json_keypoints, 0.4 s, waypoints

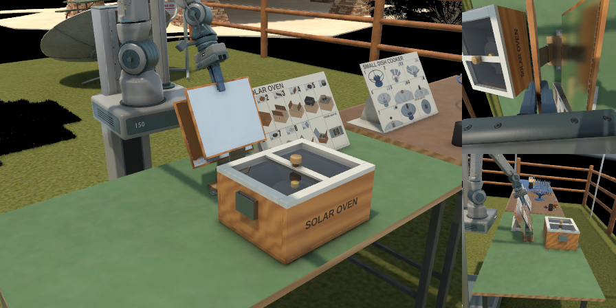R 416 98 311, 42 3 -91, -90 -7 -42, 6. Base. Camera 1535 -624 656, -76 52 -39, 57 82 -2
{"arm": {"points": [365.7, 94.1, 420.0, 428.1, 98.9, 316.8, 404.8, 97.2, 305.9]}, "base": [0.0, 0.0, 0.000]}

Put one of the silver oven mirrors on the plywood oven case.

{"arm": {"points": [442.0, -34.1, 513.8, 488.7, -9.4, 405.6, 472.2, -18.6, 398.3]}}
